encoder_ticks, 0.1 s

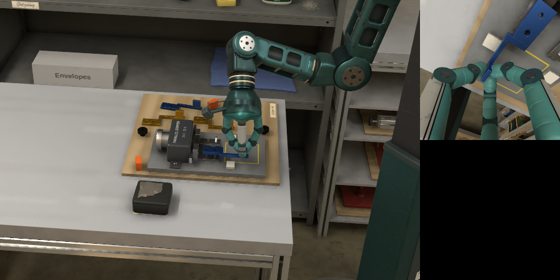R joints -55 5 103 45 -102 110, 190 310 966, -10 -1 -99, 76 -65 -7, 3, tips 0 -13 153, 7 4 150, -7 4 150. Torso joints 845. Base. Camera -846 1230 1925, 65 -51 -56, -60 -80 3
1423,2105,3222,2565,885,3294,3,0,-13,153,7,4,150,-7,4,150,845,0,0,2048

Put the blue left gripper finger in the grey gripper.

1423,2104,3210,2563,895,3284,0,0,1,145,-2,-2,144,3,-2,143,845,0,0,2048
